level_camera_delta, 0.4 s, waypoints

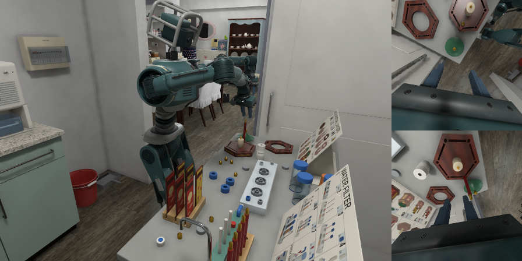R 293 390 1228, 26 92 29, -74 0 68, 30. L 325 324 1414, 0 100 0, -98 0 21, 60. Base. Camera 1436, 0 37 93, 100 -1 0

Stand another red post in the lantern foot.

R471500351497507504500 L500500500 B500500500
